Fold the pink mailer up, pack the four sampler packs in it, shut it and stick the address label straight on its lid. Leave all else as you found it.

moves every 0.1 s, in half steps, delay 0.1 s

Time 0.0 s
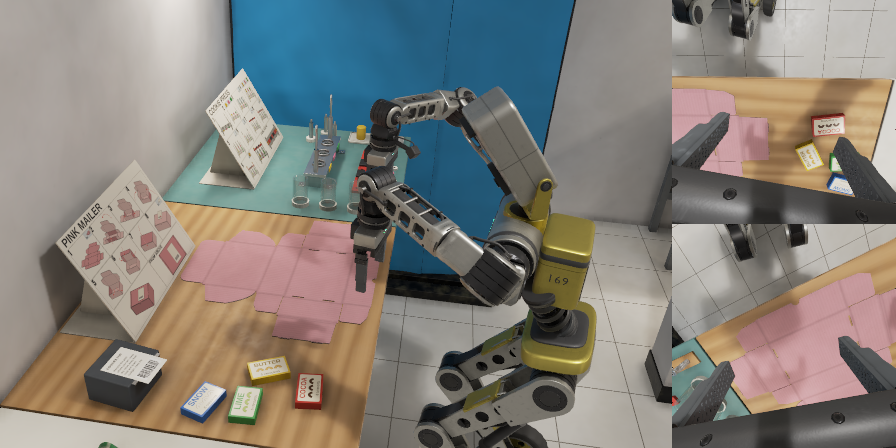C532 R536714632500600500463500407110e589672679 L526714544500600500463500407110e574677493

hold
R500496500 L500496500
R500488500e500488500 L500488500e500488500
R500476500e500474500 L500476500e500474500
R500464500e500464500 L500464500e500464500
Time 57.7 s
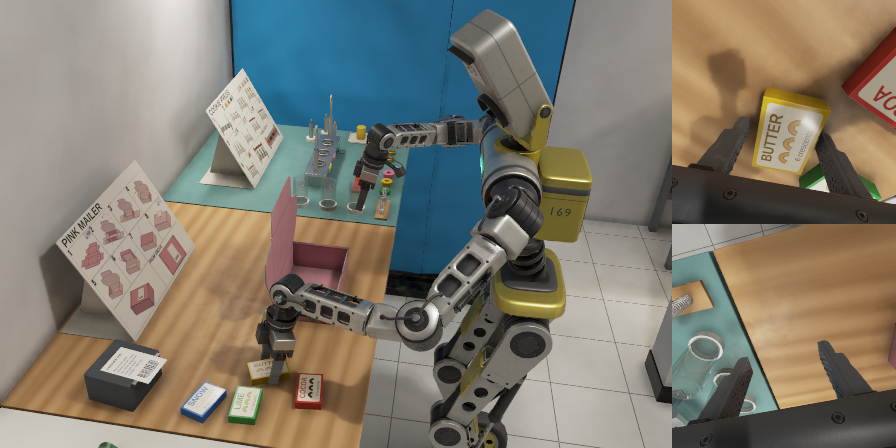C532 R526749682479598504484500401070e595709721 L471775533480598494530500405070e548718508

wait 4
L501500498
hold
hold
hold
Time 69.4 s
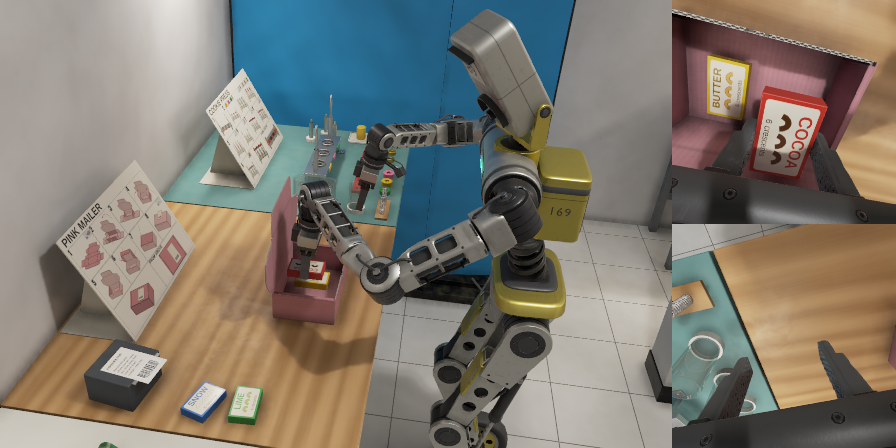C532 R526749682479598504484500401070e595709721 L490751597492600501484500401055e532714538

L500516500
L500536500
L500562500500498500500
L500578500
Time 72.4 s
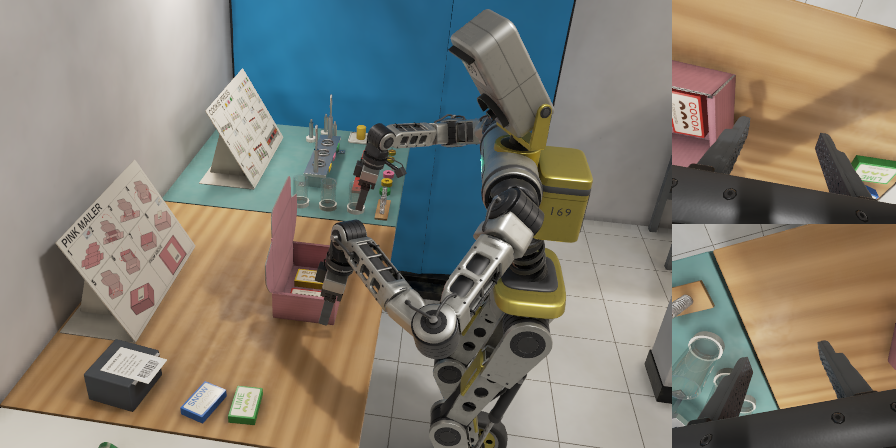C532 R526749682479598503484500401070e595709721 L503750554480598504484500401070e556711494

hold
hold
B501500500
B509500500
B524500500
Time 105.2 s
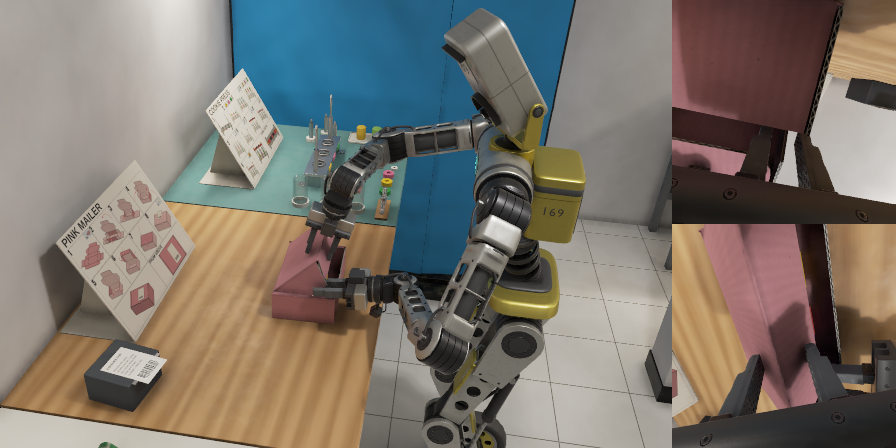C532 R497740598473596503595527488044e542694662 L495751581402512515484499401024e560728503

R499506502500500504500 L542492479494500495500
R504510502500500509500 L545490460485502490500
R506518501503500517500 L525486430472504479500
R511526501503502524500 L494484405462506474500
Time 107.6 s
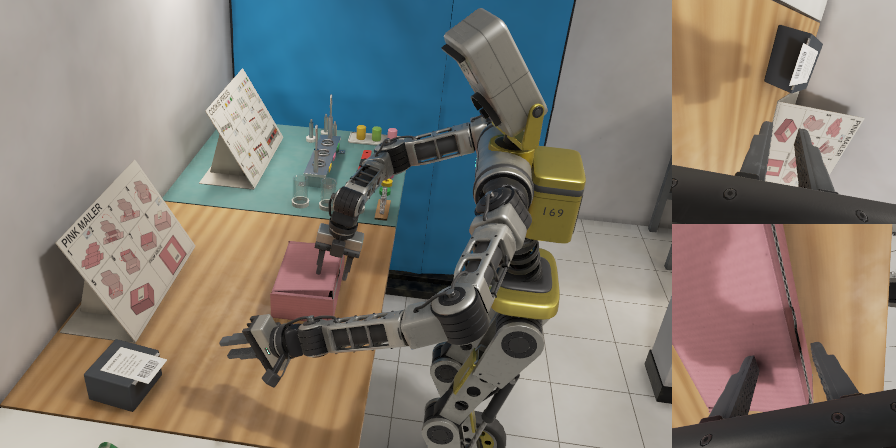C532 R506755598488599501598512487056e545702662 L450743515415543532458410509024e560689481

R503518499499500488500
hold
L499498502
R499492502
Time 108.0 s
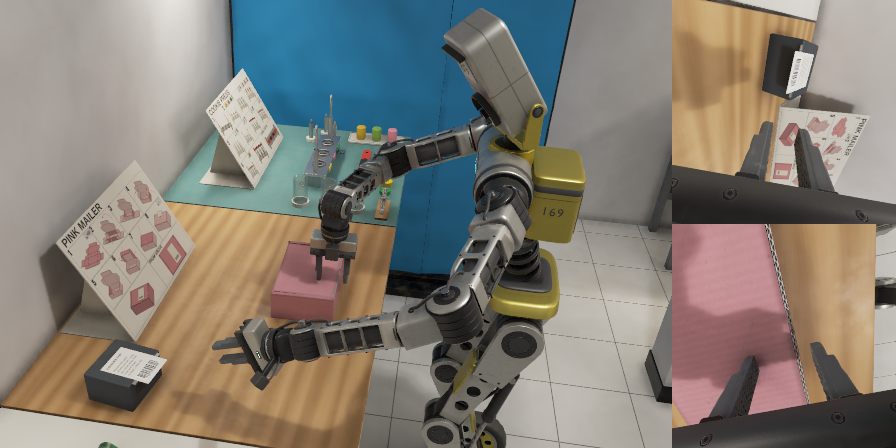C532 R506758598498600500599502487056e545703659 L448743513416544532459410516024e558689482

R497482510497500501500e496486516
R491470536493500501500
R485466564488500501500
R478470592481500502500
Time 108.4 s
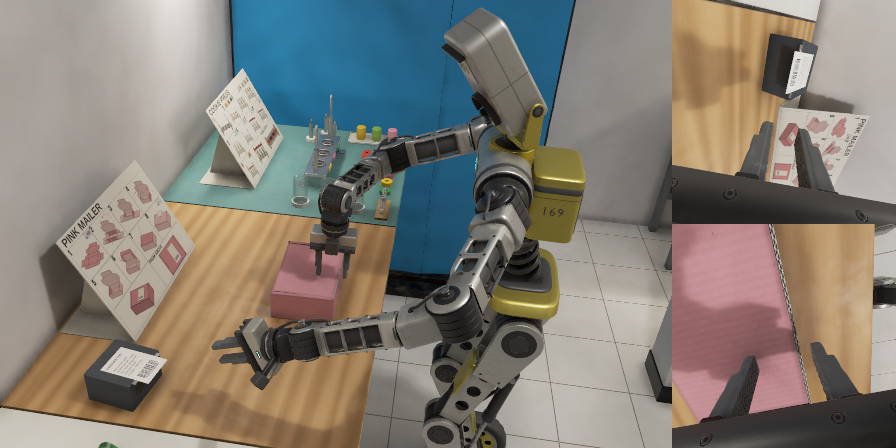C532 R505754601498600498599502487055e544701664 L448743513416544532459410516024e558689482

R474476608476500503500
R473480614476500503500
R474480608479500503500
R480484584484500501500
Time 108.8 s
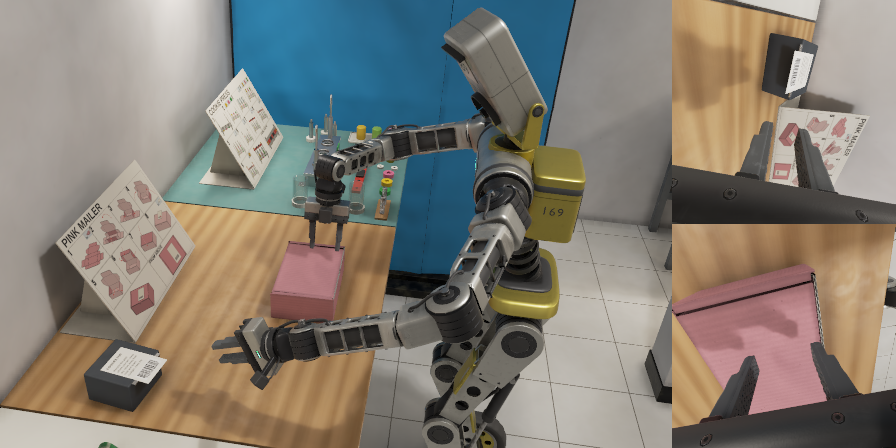C532 R500748623496598482599502487055e551702686 L448743513416544532459410516024e558689482

R486490558490500502500
R493494528495500502500
R498498508
hold
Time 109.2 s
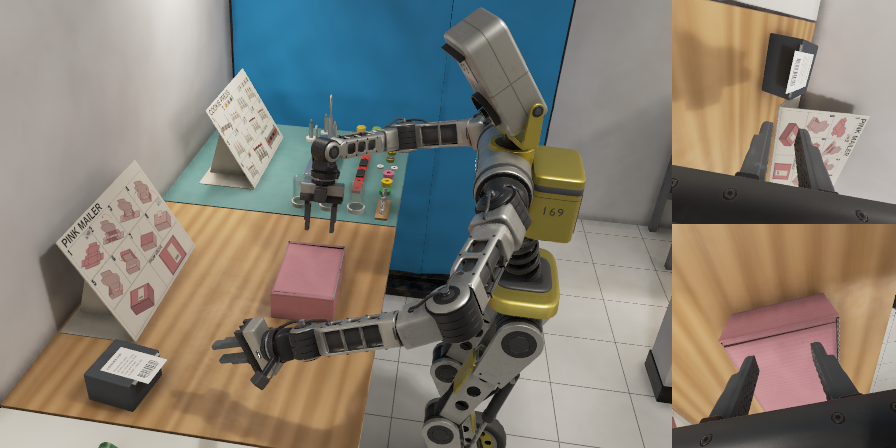C532 R497746636495596473599502487055e556702696 L448743513416544532459410516024e558689482

hold
R500500500
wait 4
B505500501
B517500505
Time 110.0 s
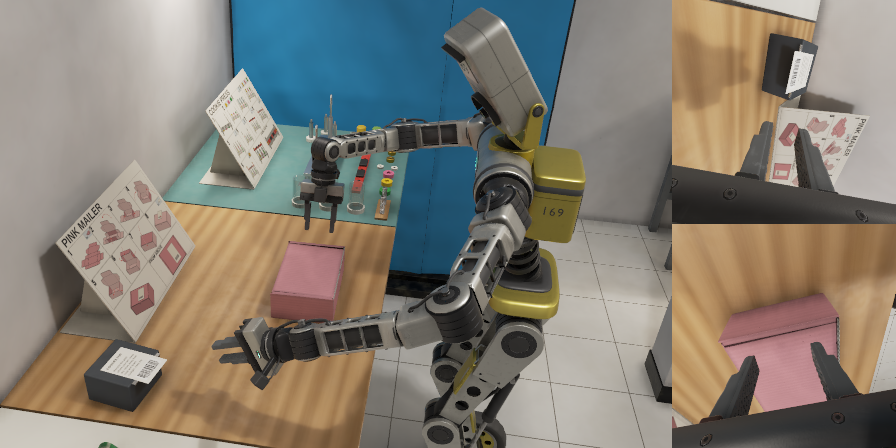C532 R497746637495596473599502487055e556702696 L448743513416544532459410516024e558689482

L497502501 B532500509
L495504502 B544501512
B549501513
B546500513
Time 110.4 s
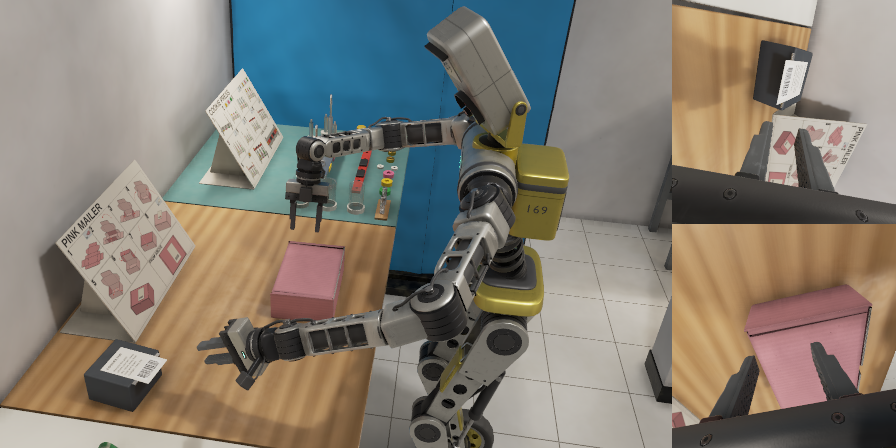C532 R484746636495596473599502489055e542702697 L438743512415544530459410515024e549689483

B535500510
B519500505
hold
hold
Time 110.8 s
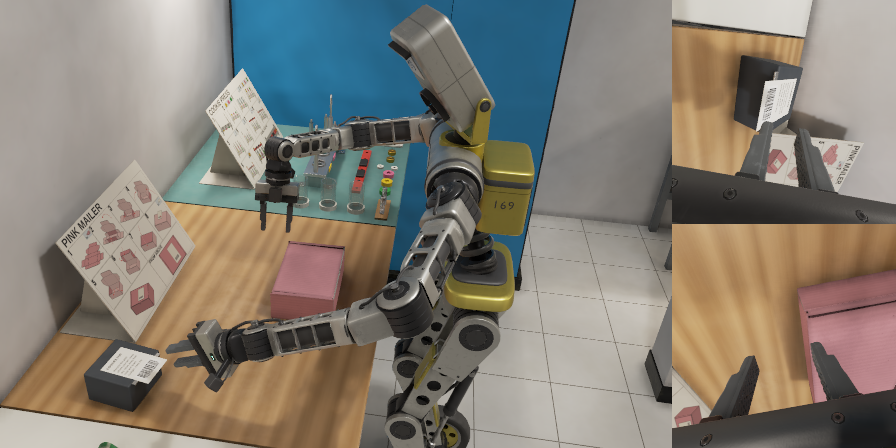C532 R467746635496596473600501492055e524702697 L424743509415544528458410513024e537689484

hold
hold
hold
hold
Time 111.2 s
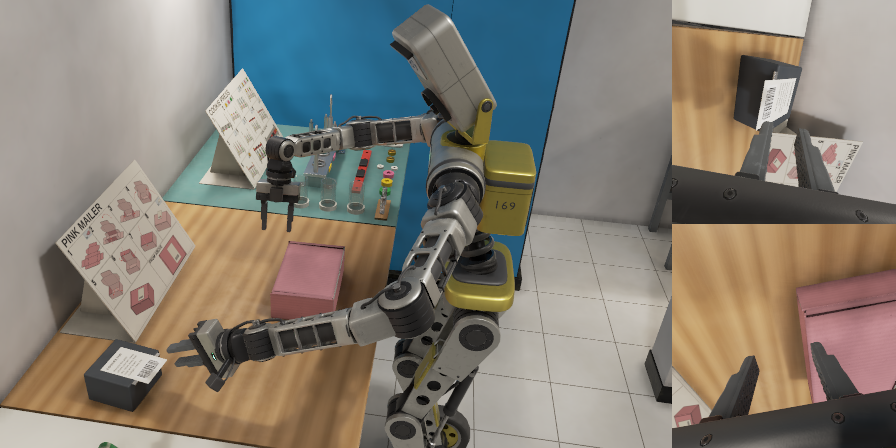C532 R468746635496596473600502492055e524702697 L425743509414544528459410513024e538689484

L497510505502500505500
L493520505504502511500
L494530504504500511500
L487532503505500516500
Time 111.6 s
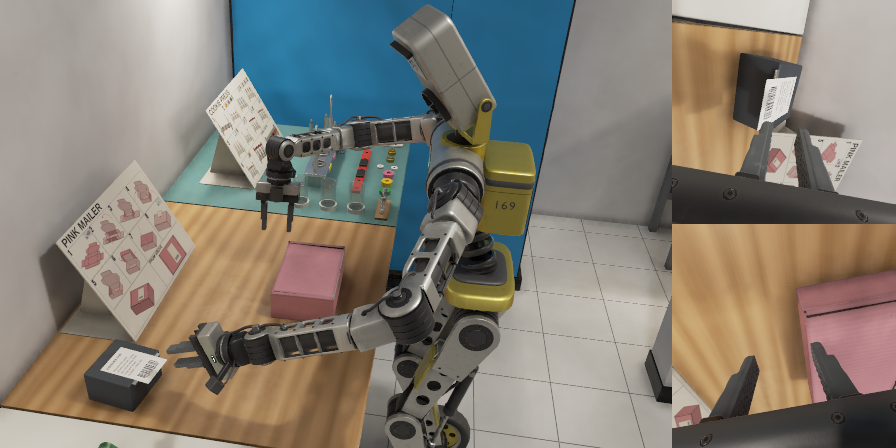C532 R468746635496596473600502492055e524702697 L425745510413540529462408513024e538695485

L480540508507500522500e504596540
L475548505507498522500e495596554
L464536509504498518500
L460526513503500513500
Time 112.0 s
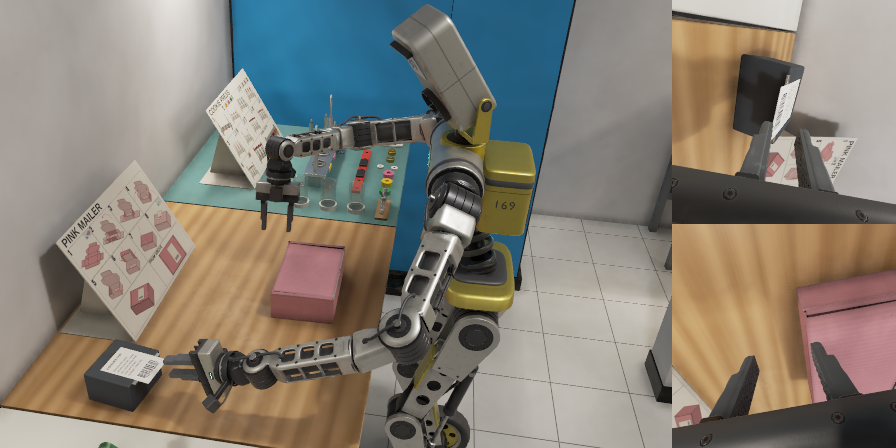C532 R468746635496596473600502492055e524702697 L421754511408526530475404508024e539714493

L462510512
L473504509
L487500504
hold
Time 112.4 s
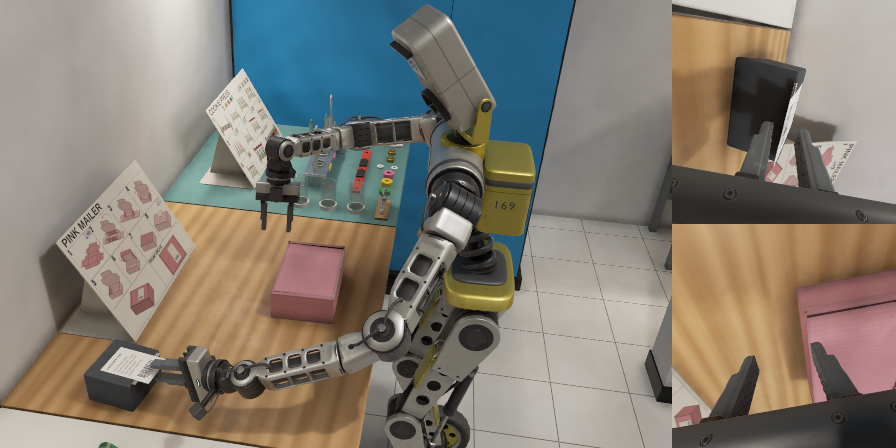C532 R468746635496596473600502492055e524702697 L413757514407521531480402507024e532720502

hold
hold
hold
L503500499
hold
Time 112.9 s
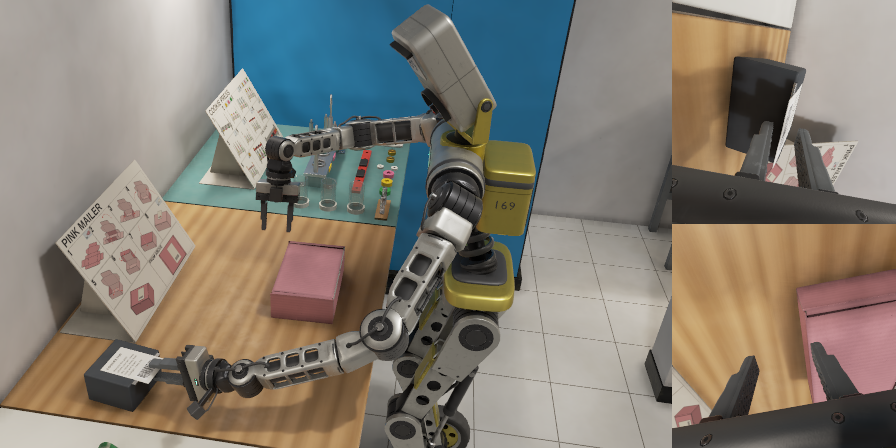C532 R468746635496596473600502492055e524702697 L413757514407521530480402507024e531720502

hold
L500500500500500500476
hold
hold
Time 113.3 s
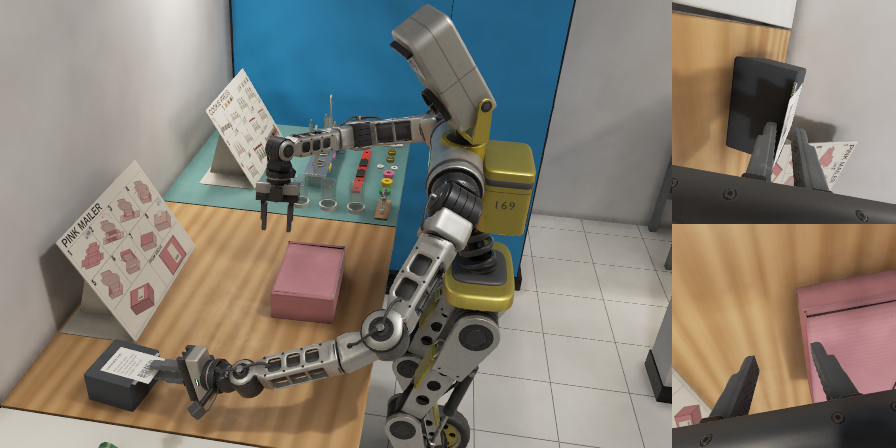C532 R468746635496596473600502492055e524702697 L413757514407521530480402507003e532720502

hold
hold
L502500501
L503486499
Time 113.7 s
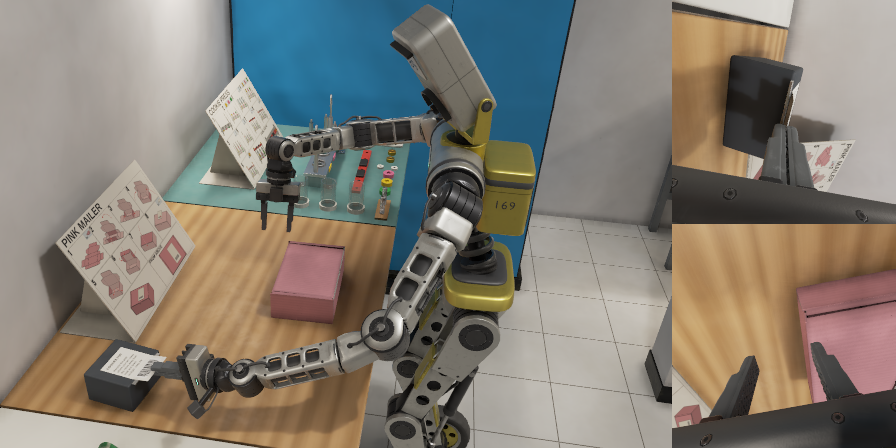C532 R468746635496596473600502492055e524702697 L413756514407520531481402506000e532720502

L503458504
L504430509500498500500
L514430530
L530452556500496500500
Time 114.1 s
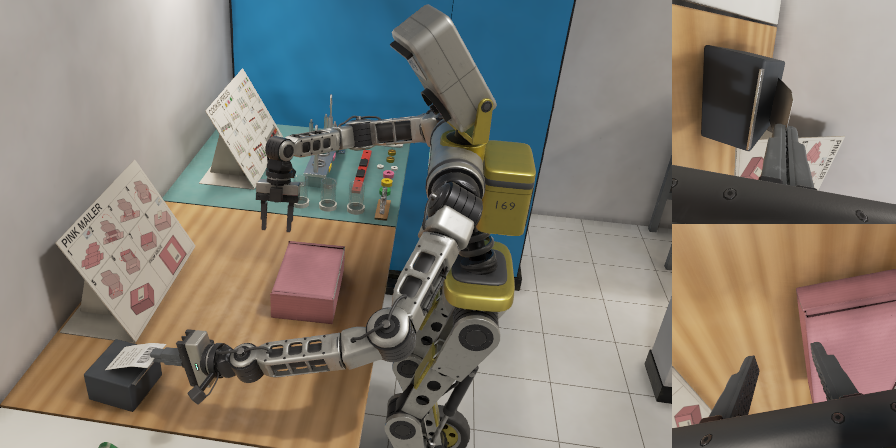C532 R468746635496596473600502492055e524702697 L414746515407520529481402506000e534715497

L545474579500496500500
L555486591500494500500
L559492595500494500500
L560494598500494500500
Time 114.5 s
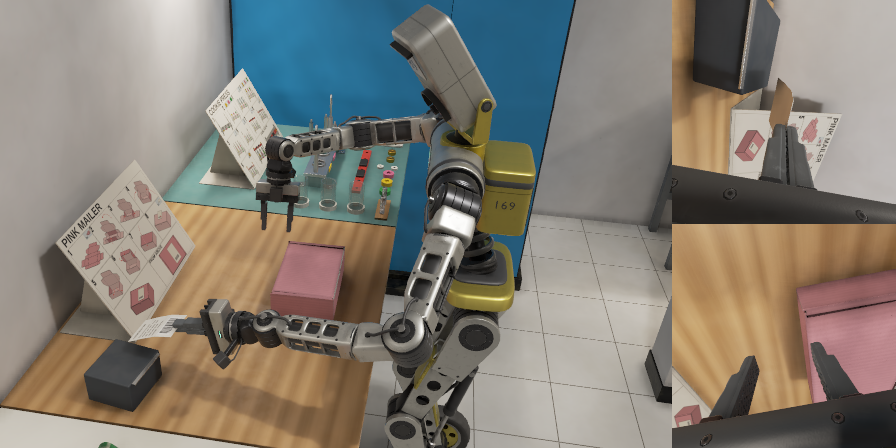C532 R468746635496596473600502492055e524702697 L424741533406521526480402506000e541714492

L559494595502494501500
L559496595502494501500
L559496595499494502500
L560496598499494502500
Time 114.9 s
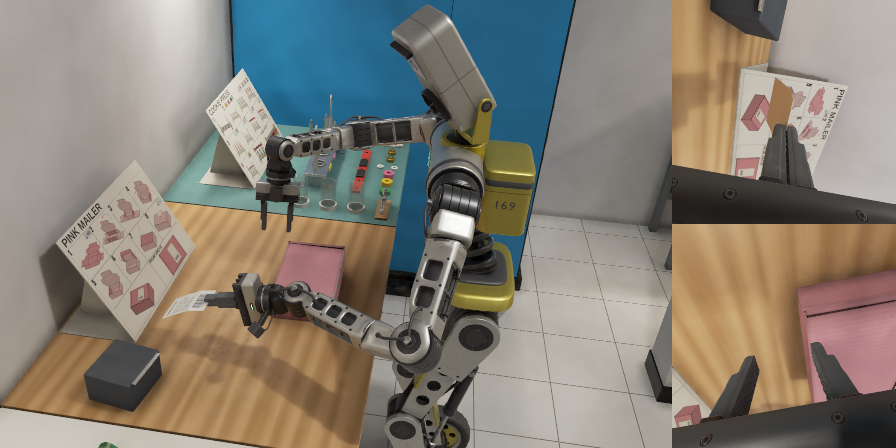C532 R468746635496596473600502492055e524702697 L437739554404521521480402504000e546722496

L561496596500492500500
L559494595500492500500e502552557
L559494595500494500500
L559496595500494500500
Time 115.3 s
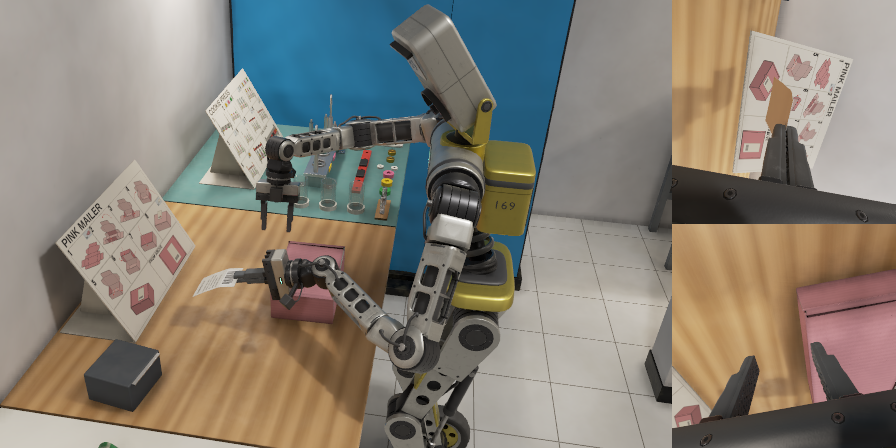C532 R468746635496596473600502492055e524702697 L451738575403521516480402504000e547734507

L561496596500494500500
L561494596500494500500
L560496593500494500500
L558496593500494500500
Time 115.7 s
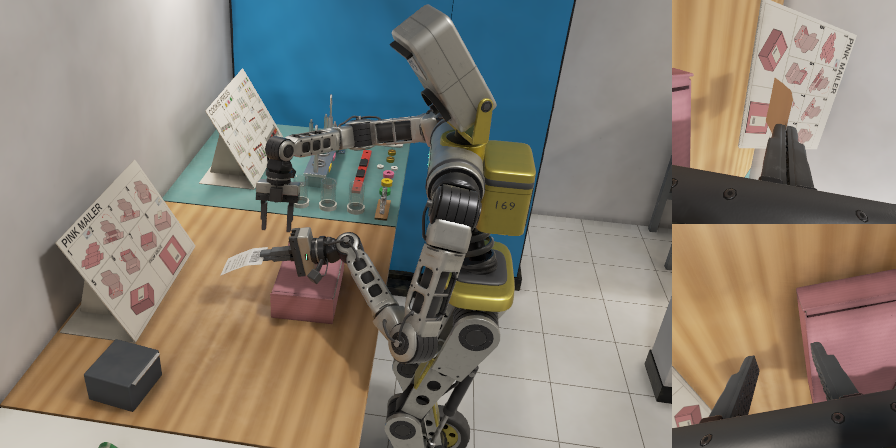C532 R468746635496596473600502492055e524702697 L464737596403521511479402503000e549745526

L548496578500494500500
L534498556
L520500531500498500500
L510500512
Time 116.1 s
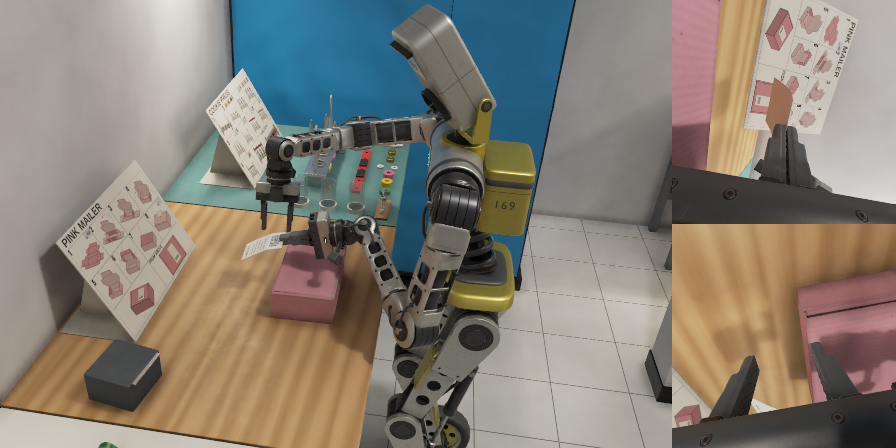C532 R468746635496596473600502492055e524702697 L473736610402521507479402502000e553750543

hold
hold
L498500499
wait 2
L498500499
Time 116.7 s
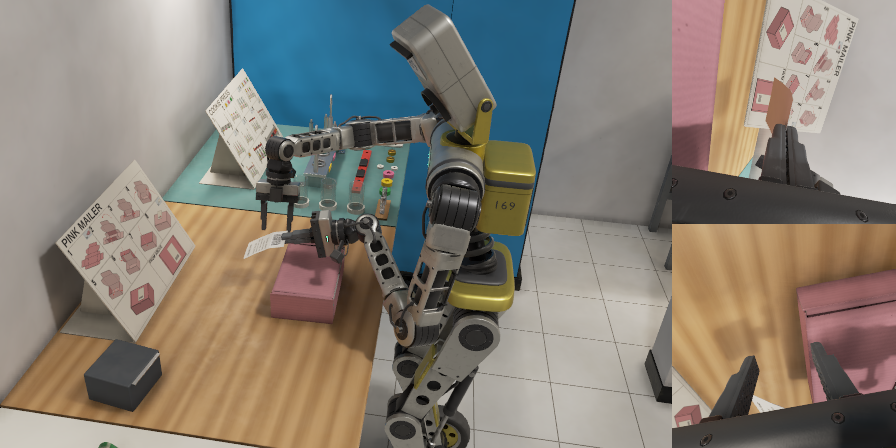C532 R468746635496596473600502492055e524702697 L474736611402521507479402502000e554750545

hold
hold
hold
B494500499
B481500495
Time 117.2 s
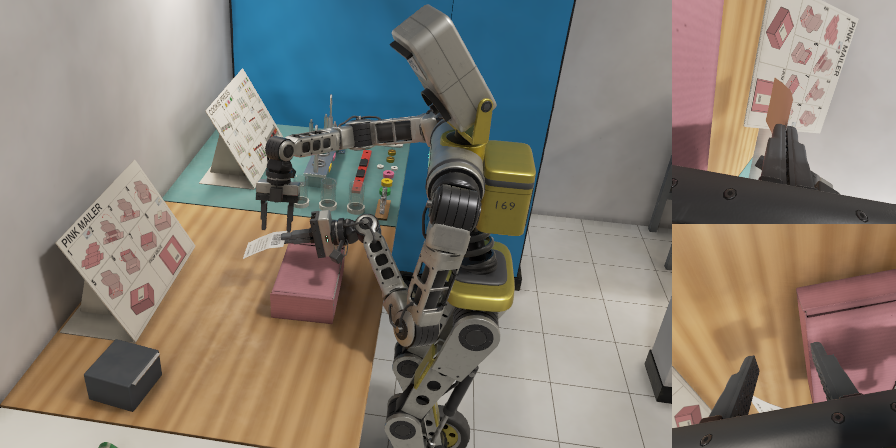C532 R468746635496596473600502492055e524702697 L474736611402521507479402502000e554750545

B466500490
L504498500 B455501487
B451501487
B455500488
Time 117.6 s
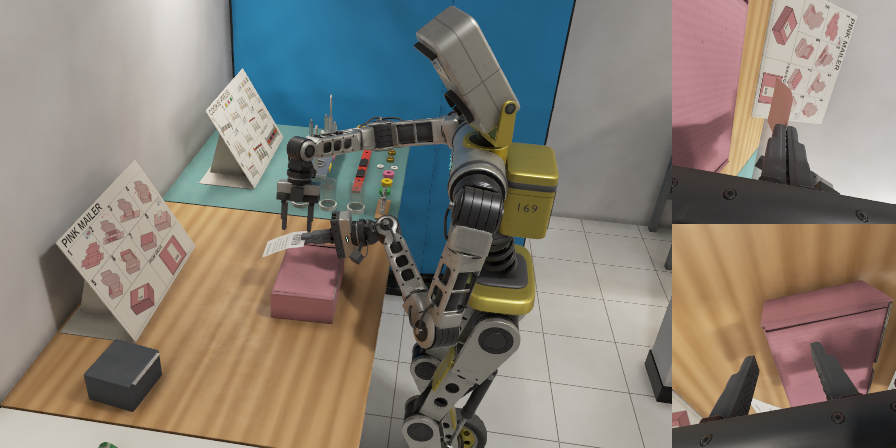C532 R485746636495596473599502489055e539702697 L489737612403521510479402502000e565750544

B466500491
B483500495
hold
hold
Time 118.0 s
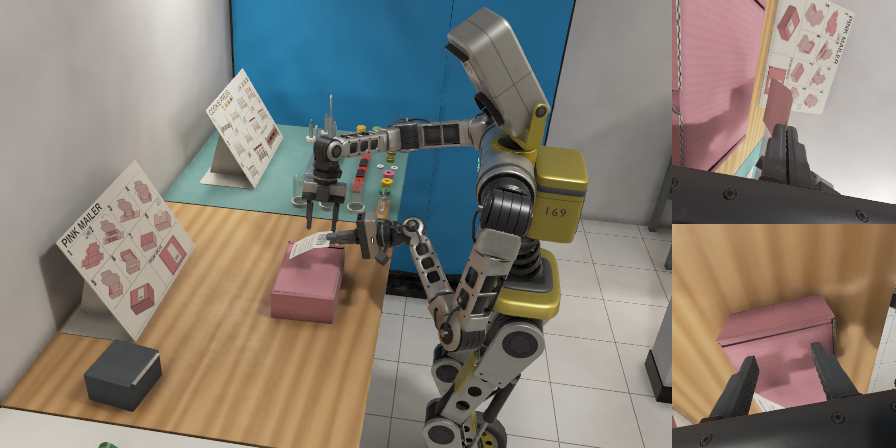C532 R498745636494596473599502486055e557702696 L502736612403521512480402503000e578750542

hold
hold
hold
hold
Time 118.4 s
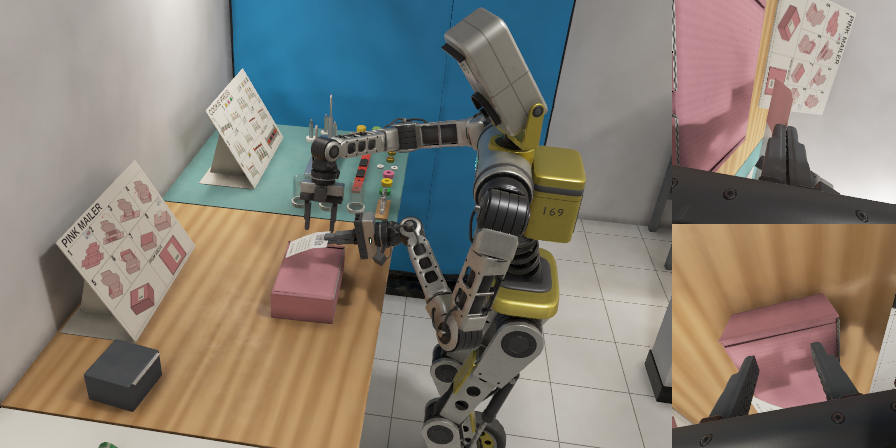C532 R497746637495596473599502487055e556702696 L501737612403521512479402503000e577750542

R498520499500500500534 L500518500
R494540499 L502536501
R494556499 L503552499
R494558499 L504560500
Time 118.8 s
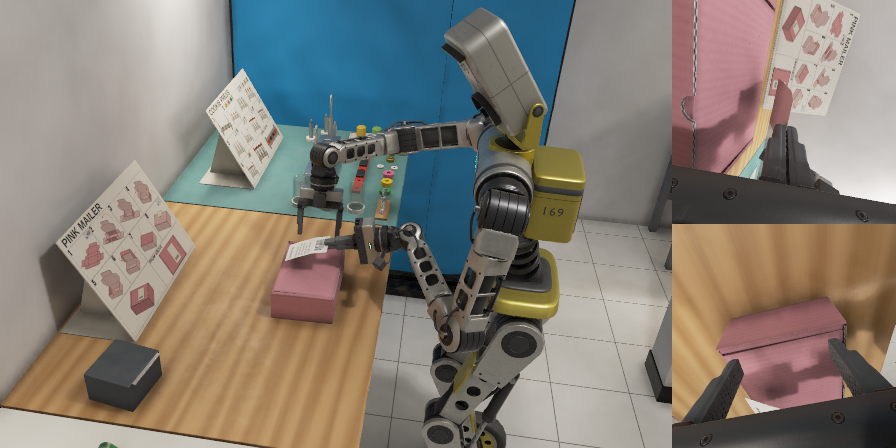C532 R496751637495596473599502487089e556704695 L501742612403521512479402503000e578750541

R496546498 L507556499
R498528499 L507544499
L505534498
L503524499
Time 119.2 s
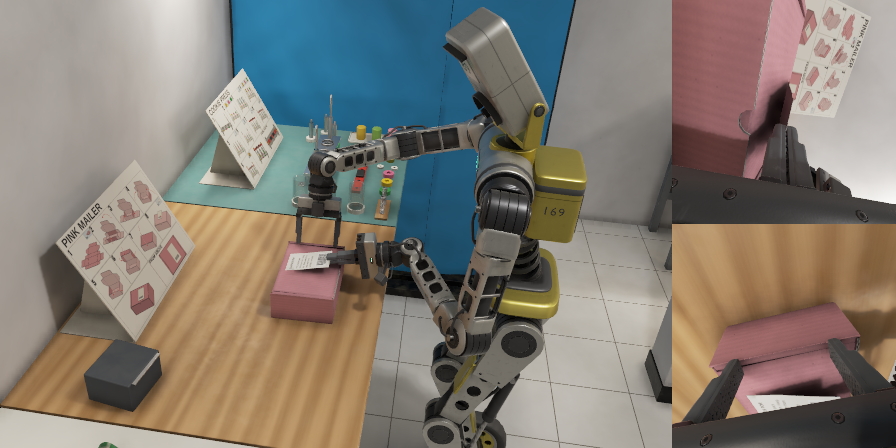C532 R496757636496596472599500487090e557707693 L503752612403520512480402503000e581750539

R499526502
hold
L497502501
hold
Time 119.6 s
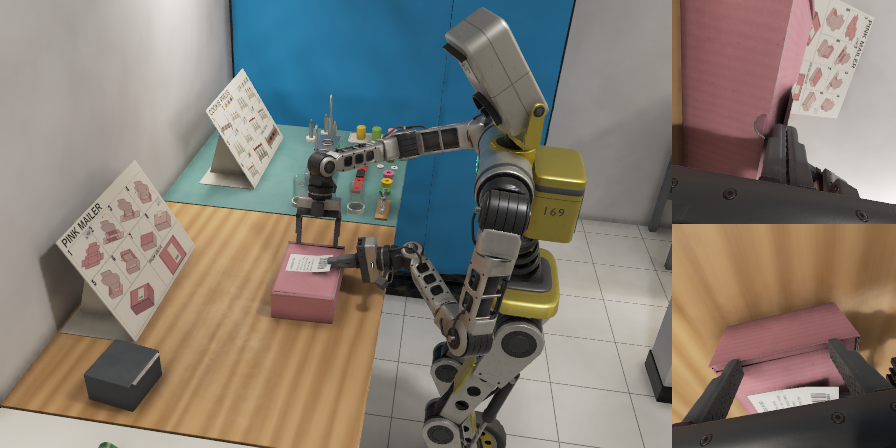C532 R496757636496596472599500487090e557707693 L503755612403521512480402503000e582751538

L497500501500500500510
L497498501
L500496500
L512496499
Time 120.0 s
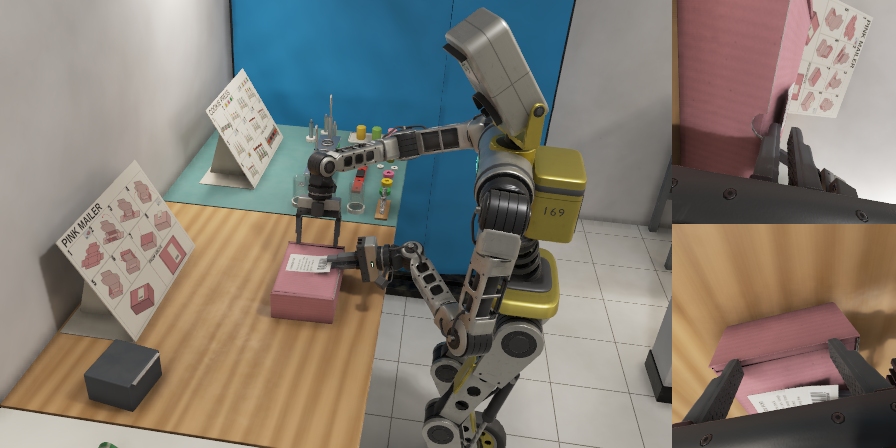C532 R496757636496596472599500487090e557707693 L503754612403520512480402503010e582751538

L521494497499500497500
L517486497498500490500
L503480499498500481500
L483474503497500471500
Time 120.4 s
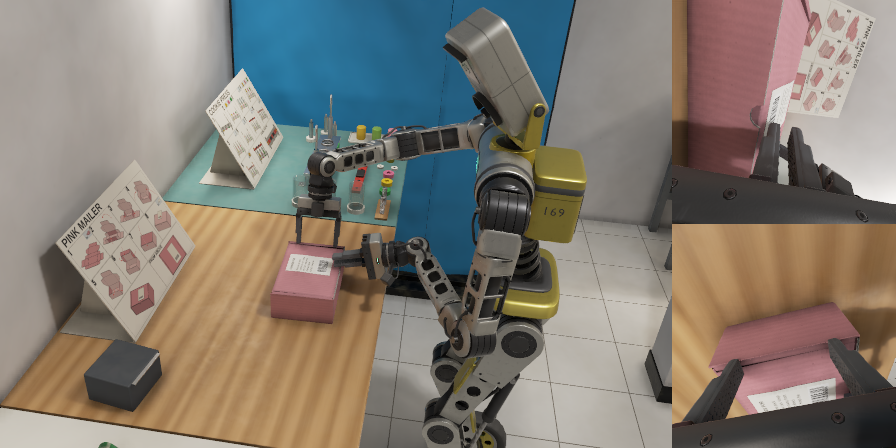C532 R496757636496596472599500487090e557707693 L507752611404525512475403503010e584751538

L462474503496500464500e459498542
L437486508495500466500
L413500512495500470500
L399510514498500474500
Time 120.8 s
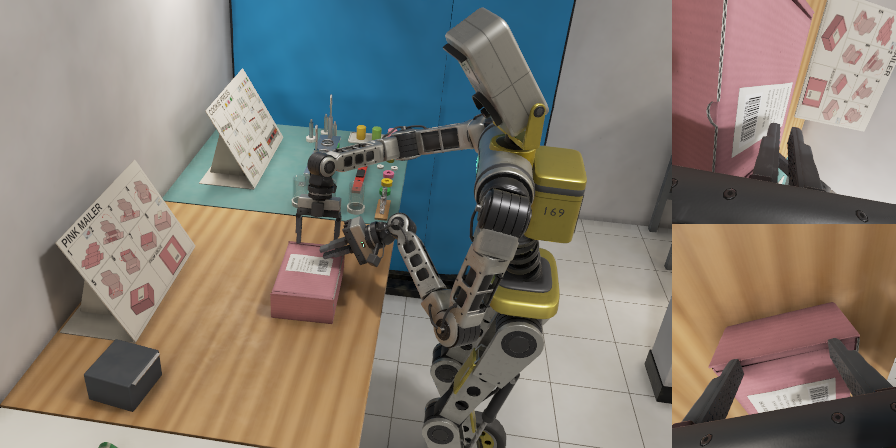C532 R496757636496596472599500487090e557707693 L497747613413548511453412506010e576750546

L401514514498500477500
L425524511498500481500
L455532504499500488500
L494530499
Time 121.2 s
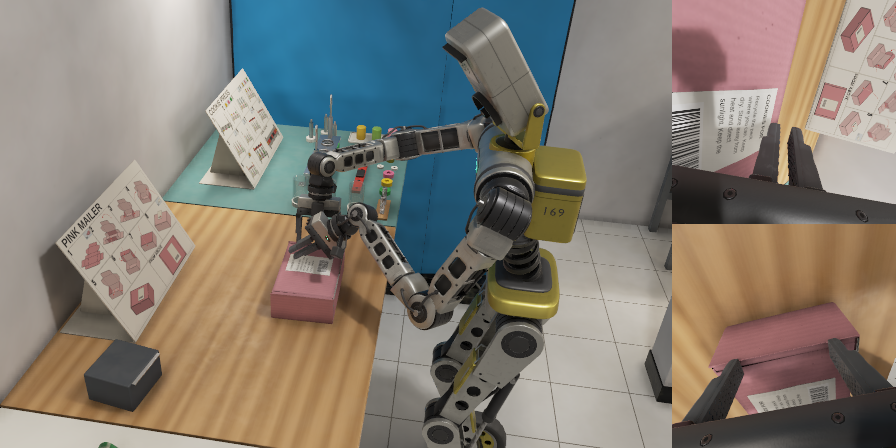C532 R496757636496596472599500487090e557707693 L479751615421561510440421508010e562745555

L527524496499500502500
L553516493500500504500
L567512492
L574510491499500502500
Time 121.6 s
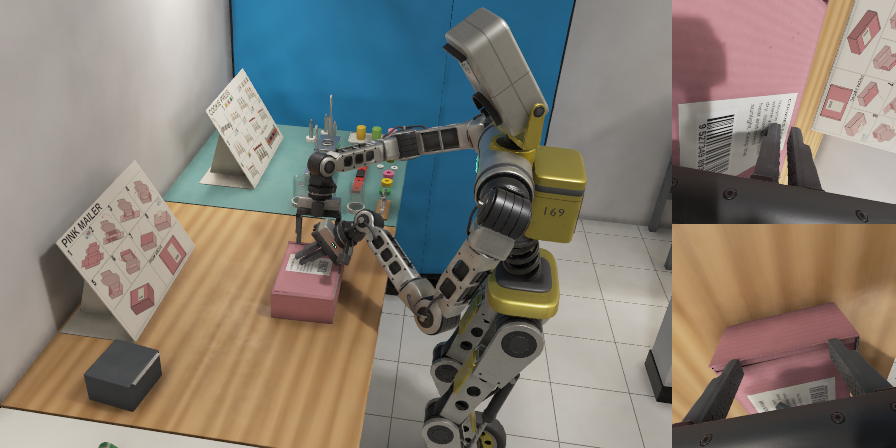C532 R496757636496596472599500487090e557707693 L486754614420559510441419507009e566747553

L574508491499500502500
L570502491499500502500
L560492492
L537480494500500500500
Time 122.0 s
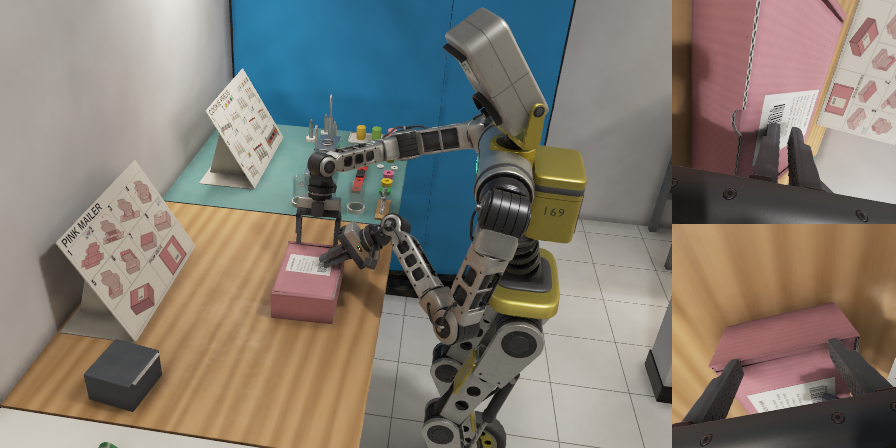C532 R496757636496596472599500487090e557707693 L501754612419558510443418508010e576750548

L516474499
L504482500
hold
hold
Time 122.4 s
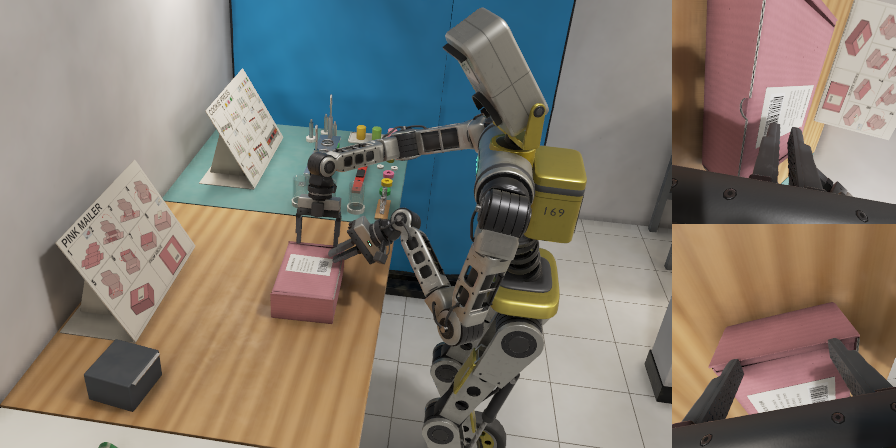C532 R496757636496596472599500487090e557707693 L505750612419557510443418508010e579751548

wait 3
L495504502
L494504504
hold
hold
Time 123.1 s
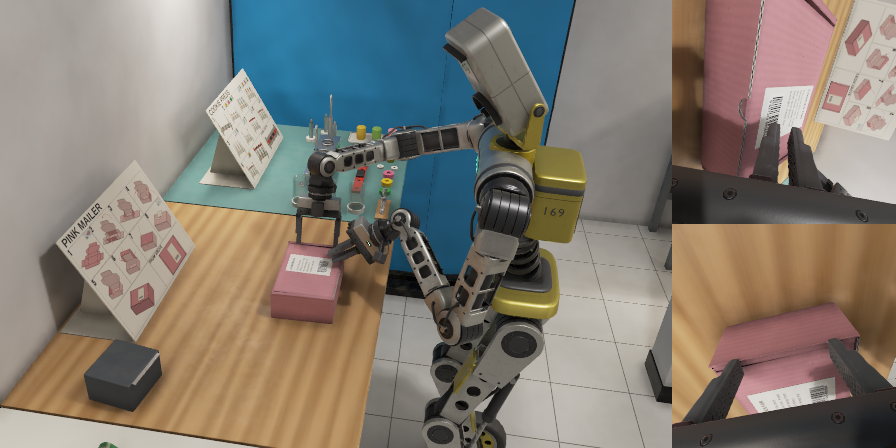C532 R496757636496596472599500487090e557707693 L505750612419557510443418508010e578751548

hold
R501512503 L498488499500500500530
R504494506 L496470494501500503500
R513466518 L494448477501500507500
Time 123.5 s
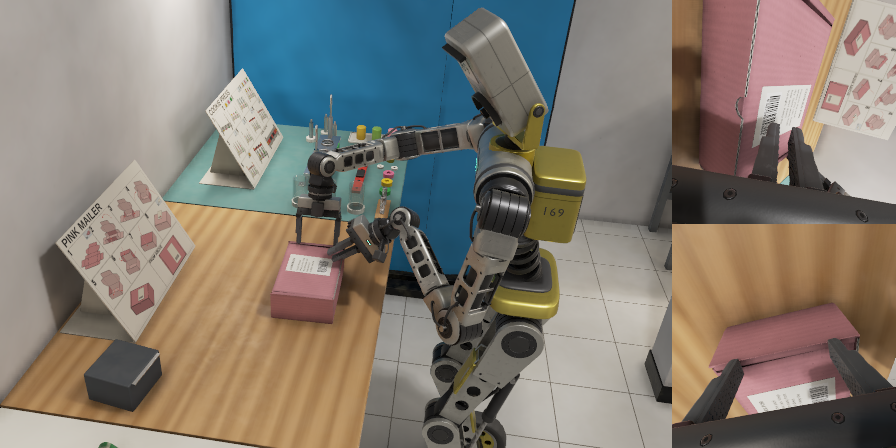C532 R496757636496596472599500487089e557707693 L505748612419557511443418507026e578751549

R525436535501500503500 L493430456502500514500
R540426554 L490424436503500521500
R548434565 L485428423502498526500
R542448555 L489444434503500521500
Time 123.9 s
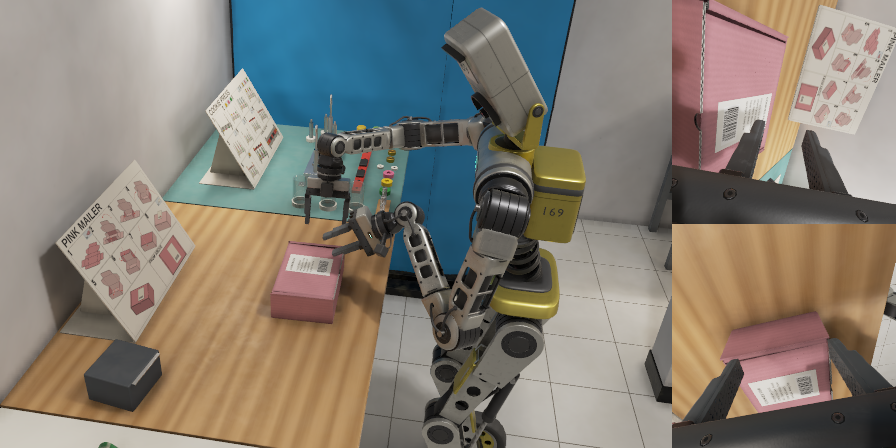C532 R502744646495596473599502487089e561703701 L503733601412547511454412506040e576750543

R528464537 L492462453503500515500
R515484519 L495482475
hold
L500500500499500502500
